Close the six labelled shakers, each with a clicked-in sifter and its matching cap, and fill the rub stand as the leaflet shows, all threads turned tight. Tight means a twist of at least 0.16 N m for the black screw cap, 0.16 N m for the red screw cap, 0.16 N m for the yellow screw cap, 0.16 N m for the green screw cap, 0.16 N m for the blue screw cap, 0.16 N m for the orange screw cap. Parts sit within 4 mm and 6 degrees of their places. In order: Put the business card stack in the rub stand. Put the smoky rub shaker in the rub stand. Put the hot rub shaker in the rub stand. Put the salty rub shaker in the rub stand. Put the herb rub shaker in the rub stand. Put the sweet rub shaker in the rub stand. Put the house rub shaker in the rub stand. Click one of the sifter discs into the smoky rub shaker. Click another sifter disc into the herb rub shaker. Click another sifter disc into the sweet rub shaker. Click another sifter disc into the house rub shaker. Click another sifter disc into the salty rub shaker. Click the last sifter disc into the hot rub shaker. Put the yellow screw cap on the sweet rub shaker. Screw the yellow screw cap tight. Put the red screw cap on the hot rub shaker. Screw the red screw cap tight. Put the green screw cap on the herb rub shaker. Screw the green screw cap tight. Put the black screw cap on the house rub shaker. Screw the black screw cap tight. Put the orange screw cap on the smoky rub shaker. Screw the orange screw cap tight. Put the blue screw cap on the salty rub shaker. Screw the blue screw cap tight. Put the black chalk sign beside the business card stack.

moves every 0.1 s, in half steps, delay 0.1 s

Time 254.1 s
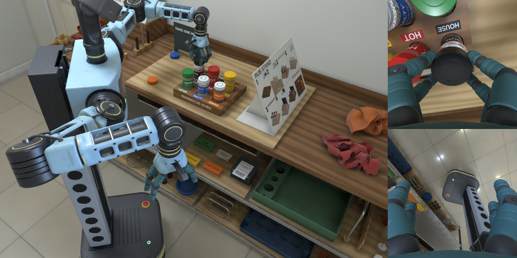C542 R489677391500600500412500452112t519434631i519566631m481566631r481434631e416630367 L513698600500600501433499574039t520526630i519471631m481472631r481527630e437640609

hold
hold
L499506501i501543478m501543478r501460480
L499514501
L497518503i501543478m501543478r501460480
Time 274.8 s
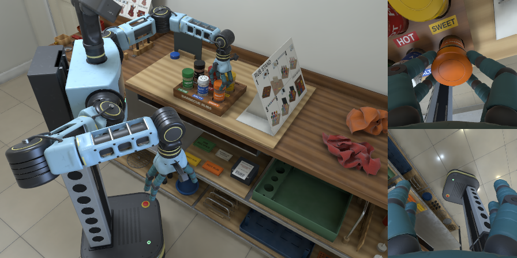C542 R489677390500600500412500452112t519434631i519566631m481566631r481434631e416630367 L537703554500600501543500410038t520526630i519471631m481472631r481527631e469643589

L496506502500634500500i502544477m502544476r502457477
L496506502500634500500i502544477m502544476r502457477
L496504502500634500500i502544477m502544476r502457477
L496506502500634500500i502544477m502544476r502457477
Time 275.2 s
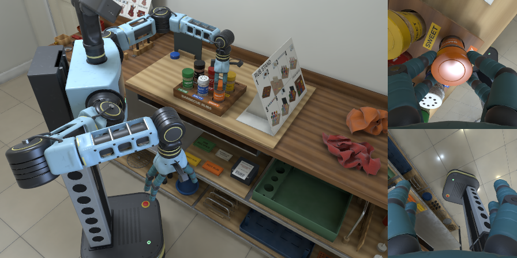C542 R489677390500600500412500452112t519434631i519566631m481566631r481434631e416630367 L537703554500600501472501404038t519526630i519472631m481472631r481527631e469644590

L496506504500634500500i502544477m502544476r502457477
L496506504499632501500i502544477m502544476r502457477
L496506504499632501500i502544477m502544476r502457477
L497504503499624501500i502544477m502544476r502457477e500502500
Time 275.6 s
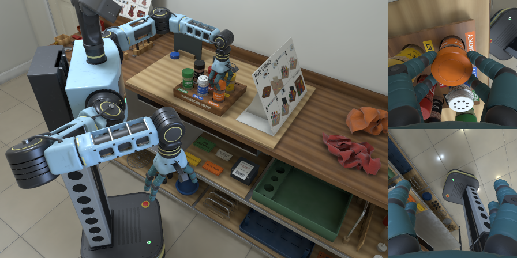C542 R489677390500600500412500452112t519434631i519566631m481566631r481434631e416630367 L536703554500600500416501446038t519526630i519472631m481472631r481527631e469645590

L497506503500608500500i502544477m502544476r502457477
L497504503500578500500i502544477m502544476r502457477
L497504503500546500500i502544477m502544476r502457477
Li502544477m502544476r502457477
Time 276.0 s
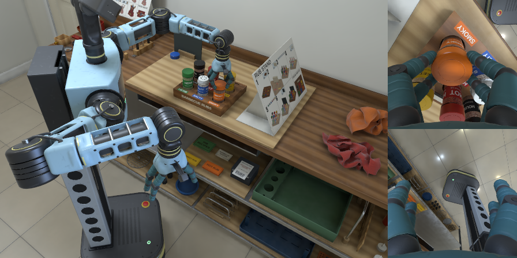C542 R489677390500600500412500452112t519434631i519566631m481566631r481434631e416630367 L536703554501600500400501491038t519526630i519472631m481472631r481527631e468645590

Li502544477m502544476r502457477
Li502544477m502544476r502457477
Li502544477m502544476r502457477
Li502544477m502544476r502457477
Li502544477m502544476r502457477
L497500503i502544477m502544476r502457477
L497498503t499486496i501525492m501525492r501476492
Lt500501500i500501500m500501500r500501500
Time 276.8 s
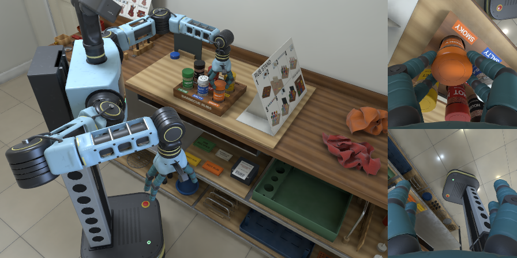C542 R489677390500600500412500452112t519434631i519566631m481566631r481434631e416630367 L536703554500600500400500494039t519527630i519471631m481472631r481527631e468645590

Lt500502500i500498500m500498500r500502500
Lt500503500i500496500m500496500r500503500
Lt500503500i500496500m500496500r500503500
hold
Lt500502500i500498500
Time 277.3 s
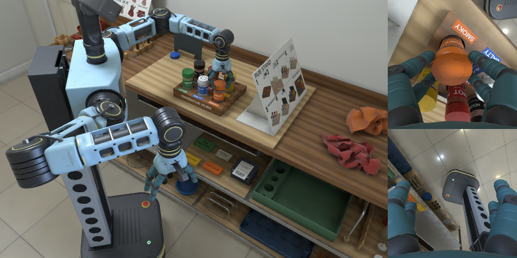C542 R489677390500600500412500452112t519434631i519566631m481566631r481434631e416630367 L536703554500600500400500494047t519531630i519467631m481468631r481531631e468645590

hold
L497498500500480500500t500501500r500502500
L497498500500442500500t499502500
L499498499500404500500
L499500499500382500500
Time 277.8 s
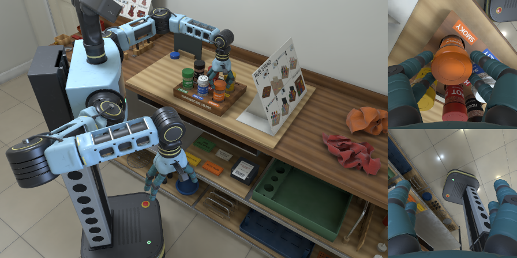C542 R489677390500600500412500452112t519434631i519566631m481566631r481434631e416630367 L536703554500600500402500479051t519533630i519466631m481467631r481533631e468645590

L499500499500372500500t500501501
L497500500500370500500e499492499
L499500501500368497500
L499498501500368497500
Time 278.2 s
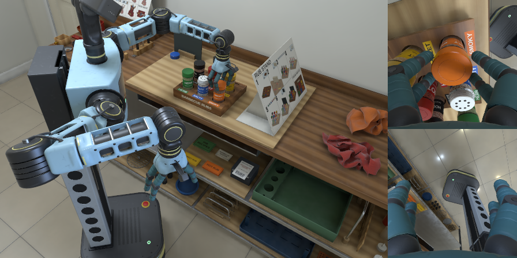C542 R489677390500600500412500452112t519434631i519566631m481566631r481434631e416630367 L536703554500600500438500422052t519534631i519466631m481466631r481534631e469644590

L499498501501368499500
L499498501500368500500
L499500501500388500500t500495500i500510500m500505500r500495500
L497500500500426500500
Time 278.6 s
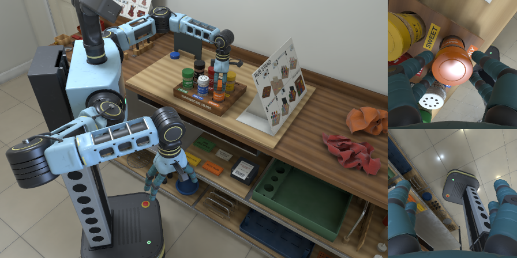C542 R489677390500600500412500452112t519434631i519566631m481566631r481434631e416630367 L537703554500600501512501401050t519533631i519467631m481467631r481533631e469643590

Lt500495500i500505500m500505500
Lt500499500i500499500m500501500r500501500
Lt500488497i500518495m500517496r500482496
Lt500477492i500535486m500534487r500465487
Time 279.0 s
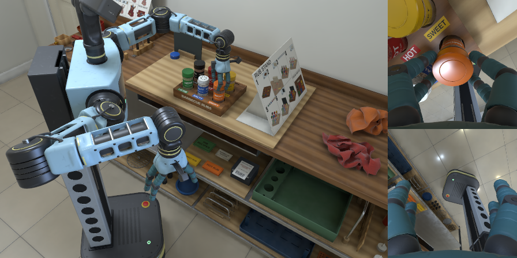C542 R489677390500600500412500452112t519434631i519566631m481566631r481434631e416630367 L536703554500600501528501404044t519531631i519470631m481469631r481531631e469643590

Lt500469487i500546476m500545477r500454477
hold
L499500501500522500500t499472489
L497504500500560500500i500544476
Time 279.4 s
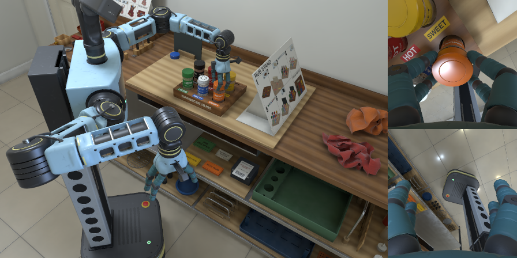C542 R489677390500600500412500452112t519434631i519566631m481566631r481434631e416630367 L536703554500600501523501403037t520526630i519473631m481472631r481528631e469643589

L497508500499596499500
L496510502499620499500e501504501
L497512503500628500500
L497516503500632500500
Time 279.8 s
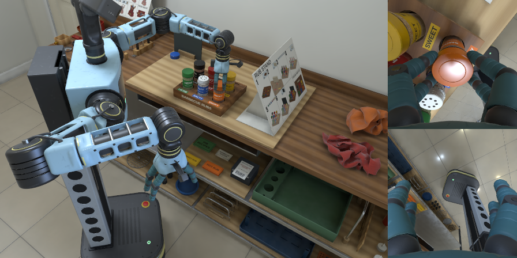C542 R489677390500600500412500452112t519434631i519566631m481566631r481434631e416630367 L536703554501600501470501404037t520527630i519473631m481472631r481528631e469644590

L497516503499632501500
L496516504499634501500
L496516504499634501500
L497516506499634501500
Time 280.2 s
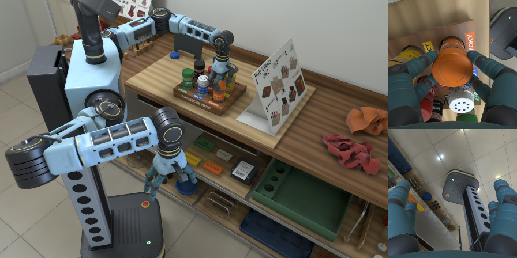C542 R489677390500600500412500452112t519434631i519566631m481566631r481434631e416629367 L536703554501600500411501455037t520526630i519473631m481472631r481529630e469645590

L497516506500612503500
L497514506500574503500
hold
hold
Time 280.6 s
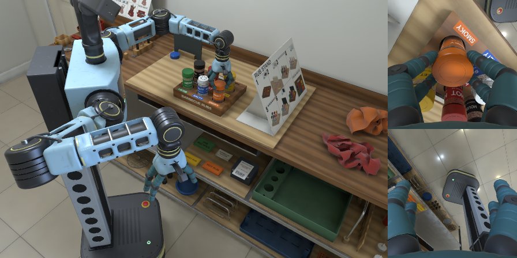C542 R489677390500600500412500452112t519434631i519566631m481566631r481434631e416630367 L536704554500600501400501492037t520526630i519473631m481472631r481529631e469646590

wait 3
Lt499485496i500524492m500524493r500476493
Lt500499500i500500499m500501500r500501500
Lt500502500i500498500m500498500r500502500
Lt500504500i500496500m500496500r500504500
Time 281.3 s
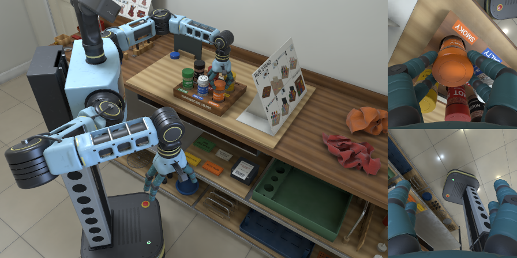C542 R489677390500600500412500452112t519434631i519566631m481566631r481434631e416630367 L536704554500600501400500494040t520528630i519471630m481471631r481530631e469646590

Lm500497500r500503500
hold
Lt500501500
hold
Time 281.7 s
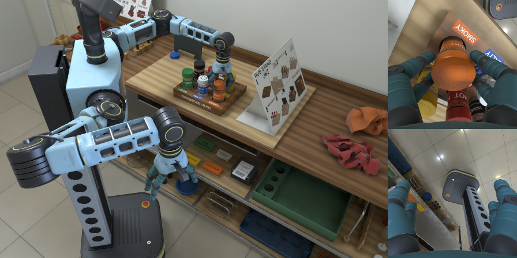C542 R489677390500600500412500452112t519434631i519566631m481566631r481434631e416630367 L536706554499600500400500495047t520531630i519469631m481468631r481533631e469646590

L496482502t499508500i500492500m500493500r500506500
L496454502499498499500t499508501
L495434506499478499500e492468503
L491430510500440500500
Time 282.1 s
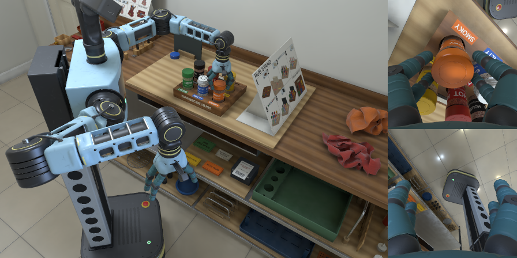C542 R489677390500600500412500452112t519434631i519566631m481566631r481434631e416630367 L536700555500600500400500492061t519539631i519462631m481462631r481538631e468644590

L485438519500406500500r500502500
L479446526500386500500
L472454537500378500500
L468460547500374500500
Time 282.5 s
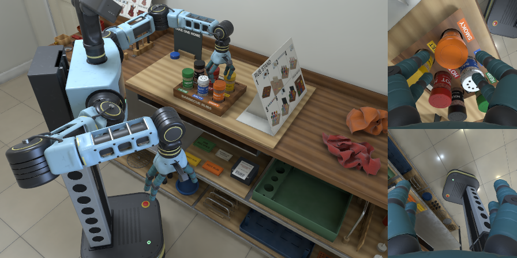C542 R489677390500600500412500452112t519434631i519566631m481566631r481434631e416630367 L534692557500600500414500449062t519539631i519461630m481461631r481540631e465640593

L461468554500372500500
L460472558500372500500e456484533
L456478560500372500500
L455482561500374500500
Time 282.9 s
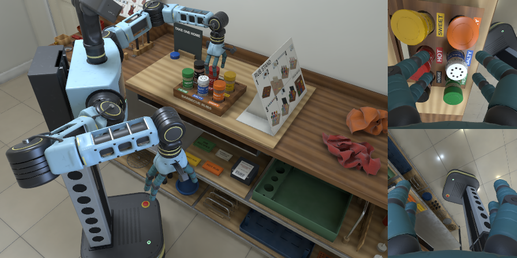C542 R489677391500600500412500452112t519434631i519566631m481566631r481434631e416630367 L528686567501600500475500403062t519539631i519461630m481461631r481540631e458638598

L455486561501374501500
L456490563501374501500
L456492563500374500500
L455494564500372500500
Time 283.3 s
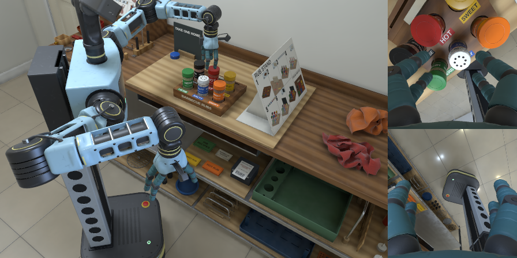C542 R489677391500600500412500452112t519434631i519566631m481566631r481434631e416630367 L521685576501600501542500409062t519539631i519461630m481461631r481540631e450638604

L453496563500372500500e446502526
L453498563499372501500
L453500563500374500500
L456502563500374500500
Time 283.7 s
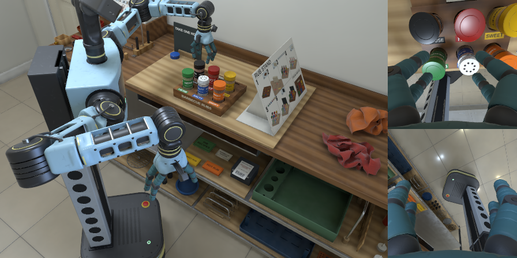C542 R489677391500600500412500452112t519434631i519566631m481566631r481434631e416630367 L514684586501600500590500457062t519539631i519461630m481461631r481540631e441639608

L456502563500374500500
L456504563500372500500
L455506561500372500500
L457508559500374500500
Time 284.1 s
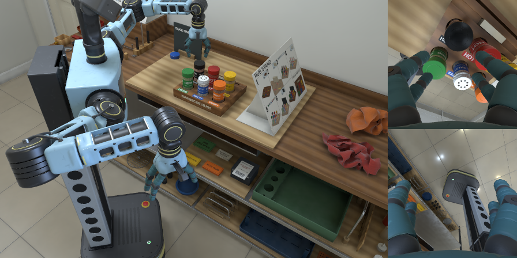C542 R489677391500600500412500452112t519434631i519566631m481566631r481434631e416630367 L509685595501600500599499516062t519539631i519461630m481461631r481540631e433642611

L460512553500374500500e459508509
L467516545499374501500e466508507
L473518535499374501500
L483522525500372500500
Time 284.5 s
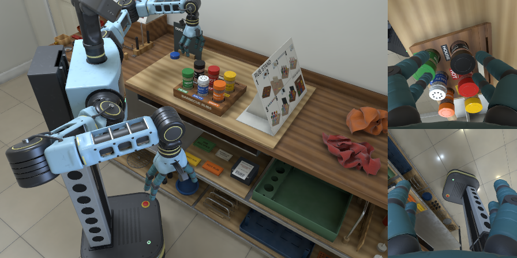C542 R489677391500600500412500452112t519434631i519566631m481566631r481434631e416629367 L502687604500600500559500581062t519539631i519461630m481461631r481540631e427644612

L488520516501394501500
L493512507501430501500
L494504503
hold
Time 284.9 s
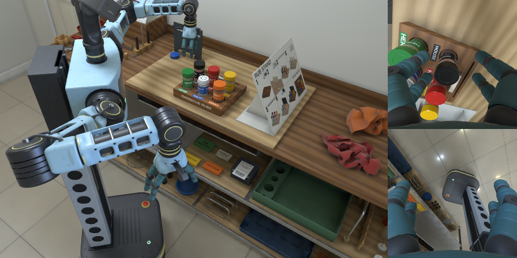C542 R489677391500600500412500452112t519434631i519566631m481566631r481434631e416629367 L501690606500600500518500598062t519539631i519461630m481461631r481540631e426645612

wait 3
L499500499
hold
L498500496
hold
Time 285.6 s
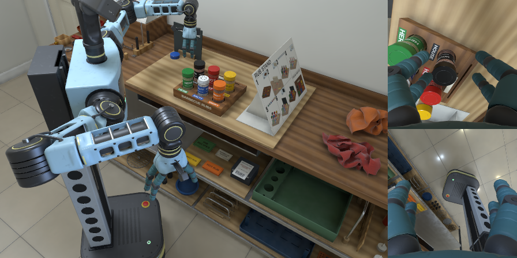C542 R489677391500600500412500452112t519434631i519566631m481566631r481434631e416629367 L501690606500600501515499599062t519539631i519461630m481461631r481540631e426645612

hold
hold
hold
B503503500
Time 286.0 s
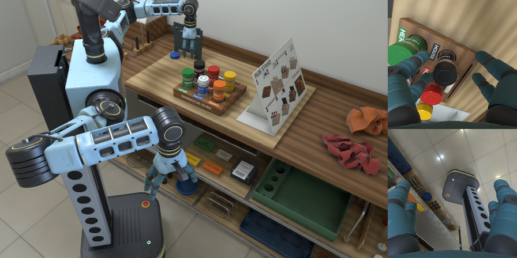C542 R489677391500600500412500452112t519434631i519566631m481566631r481434631e416629367 L501690606500600501516499599062t519539631i519461630m481461631r481540631e426645612

B512512499
B523523498
B530531498
B531532499
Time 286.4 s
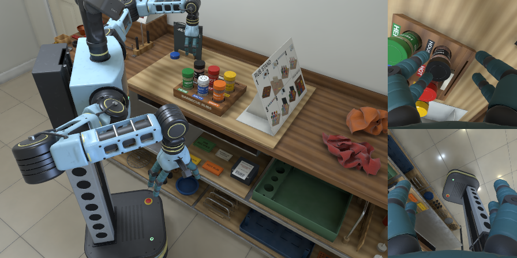C542 R494677399500600501412501453112t519434631i519566631m481566631r481434631e422629377 L507689614500600501516499599062t519539631i519461630m481461631r481540631e432645622

B525526499
B514514499
hold
hold
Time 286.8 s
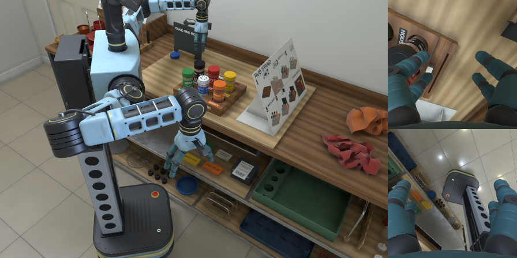C542 R501677409500600500412500453112t519434631i519566631m481566631r481434631e427629385 L514691624499600500516500599062t519539631i519461630m481461631r481540631e438645630

hold
hold
hold
hold
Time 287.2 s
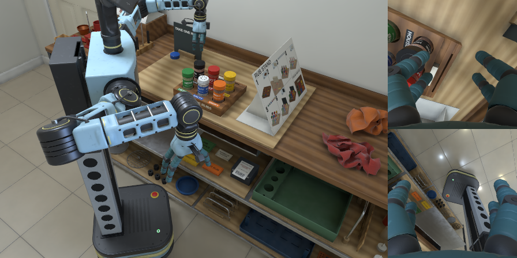C542 R500677407500600500412500453112t519434631i519566631m481566631r481434631e427629384 L514690622500600501516499599062t519539631i519461630m481461631r481540631e438645630

hold
hold
hold
hold
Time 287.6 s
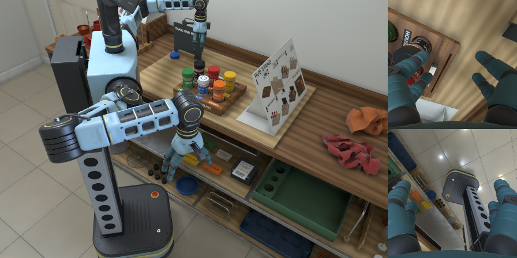C542 R500677407500600500412500453112t519434631i519566631m481566631r481434631e427629385 L513690622500600501516499599062t519539631i519461630m481461631r481540631e438645630

hold
hold
hold
L480498522500492500500
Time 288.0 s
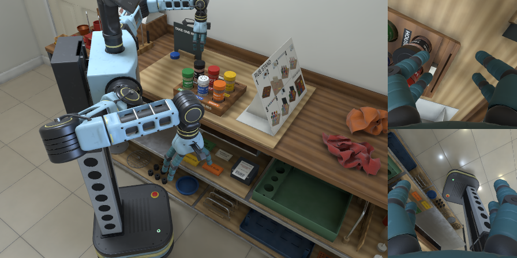C542 R500677407500600500412500453112t519434631i519566631m481566631r481434631e427629385 L514690623500600501516499599062t519539631i519461630m481461631r481540631e438645630

L463498550500482500500
L443500581500470500500
L430500601500464500500
L421500614500460500500
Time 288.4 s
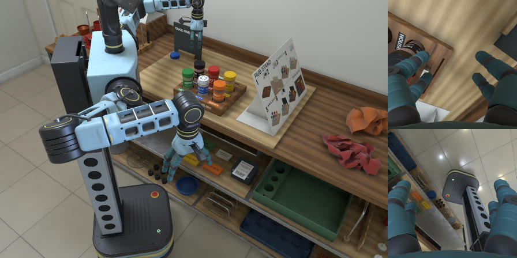C542 R500677407500600500412500453112t519434631i519566631m481566631r481434631e427629385 L505690635500600500501500600062t519539631i519461630m481461631r481540631e432647630

L417500619500458500500
L417502622500456500500
L416502620501456501500
L416504620501456501500
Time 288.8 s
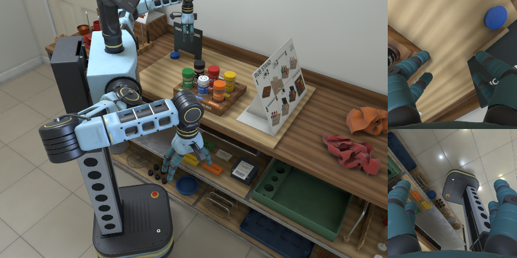C542 R500677407500600500412500453112t519434631i519566631m481566631r481434631e427629385 L494690651500600499481501598062t519539631i519461630m481461631r481540631e423651630

L417506619501458501500
L421514612503458500500
L431522600503458500500
L450534571503466500500
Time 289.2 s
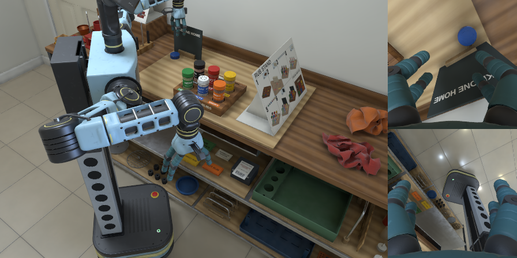C542 R500677408500600500412500453112t519434631i519566631m481566631r481434631e427629384 L481693671501600499456501590062t519539631i519461630m481461631r481540631e419653630

L471542541501476501500
L487534518501486501500
hold
hold
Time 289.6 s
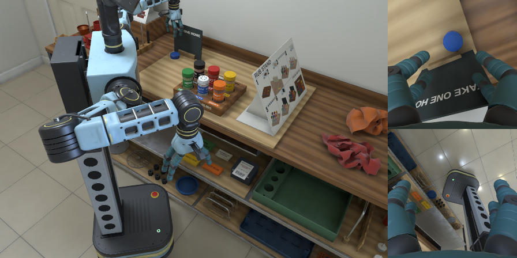C542 R500677408500600500412500453112t519434631i519566631m481566631r481434631e427629384 L479698675500600499449501586062t519539631i519461630m481461631r481540631e418653630

hold
hold
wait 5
L499522499
L499548499
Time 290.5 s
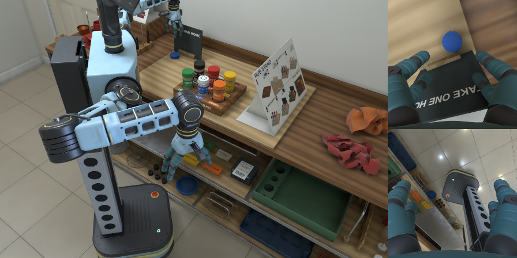C542 R500677408500600500412500453112t519434631i519566631m481566631r481434631e427629384 L479698675500600500449500586062t519539631i519461630m481461631r481540631e418653630

L499580499e493512496
L499602499501500499500e497512497
L500612500e499512499
L499610499
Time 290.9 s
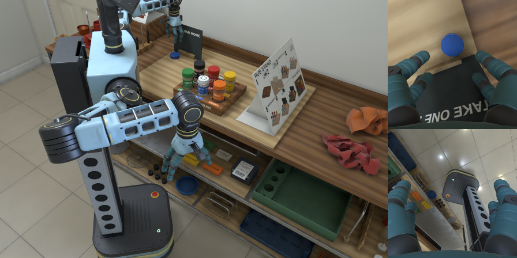C542 R500677408500600500412500453112t519434631i519566631m481566631r481434631e427630384 L479710675500600500449500586062t519539631i519461630m481461631r481540631e418655629

L499596499
L499576499
L500548497
hold
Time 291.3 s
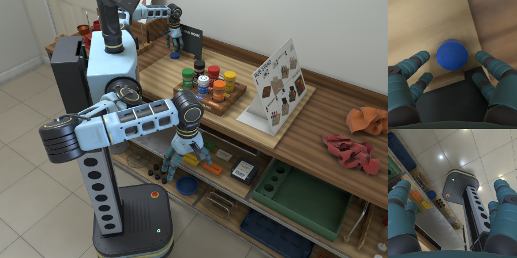C542 R500677408500600500412500453112t519434631i519566631m481566631r481434631e427630385 L479725675500600500449500586062t519539631i519461630m481461631r481540631e419655630

hold
hold
hold
L497510500501500501500
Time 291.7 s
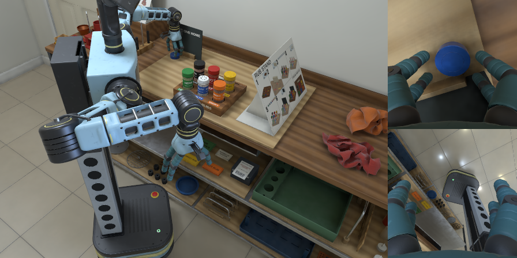C542 R500677408500600500412500453112t519434631i519566631m481566631r481434631e427630384 L479727675500600500449500586062t519539631i519461630m481461631r481540631e419655630

L496522499
L496530499
L497530497
L499522499
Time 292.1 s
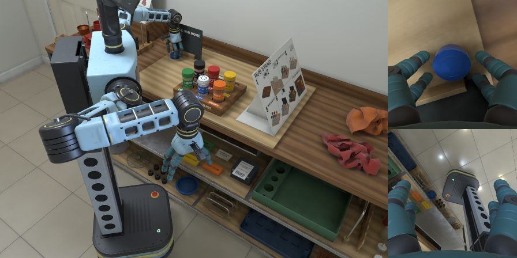C542 R500677408500600500412500453112t519434631i519566631m481566631r481434631e427630384 L479731675500600501449499586062t519539631i519461630m481461631r481540631e420655630

hold
hold
Lt499494500i500507500m500506500r500493500
Lt499488500i500513500m500513500r500487500
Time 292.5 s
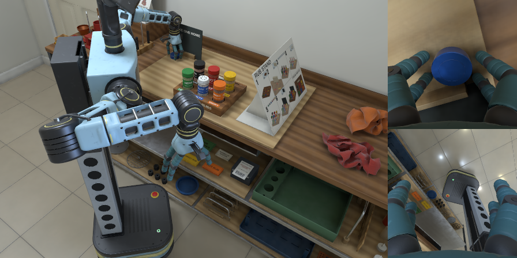C542 R500677408500600500412500453112t519434631i519566631m481566631r481434631e427630384 L479733675500600501449499586061t519539631i519461631m481461631r481539631e421655630

Lt500488500
Li500507500m500508500
Lt500492498i500512498m500512498r500488498
Lt500481494i500529490m500530490r500471490
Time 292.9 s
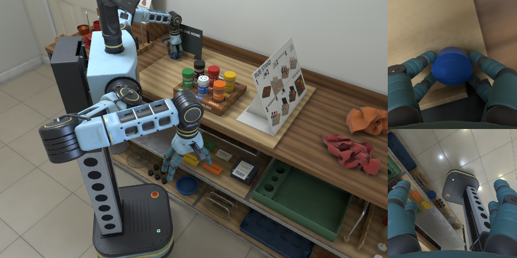C542 R500677408500600500412500453112t519434631i519566631m481566631r481434631e427630384 L479733675500600501449499586043t519529631i519470631m481469631r481530631e421655630

Lt500471488i500544478m500544478r500457479
Lm500544478
L500494497
L501468496500502500500
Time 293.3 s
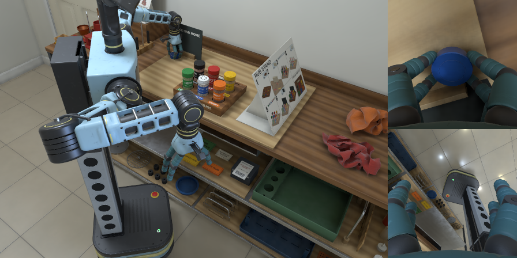C542 R500677408500600500412500453112t519434631i519566631m481566631r481434631e427630384 L479733675500600501449499586038t520526630i519472630m481472631r481527630e421655630

L502438491500504500500
L506406478500508500500
L511384464500510500500
L518380441500512500500
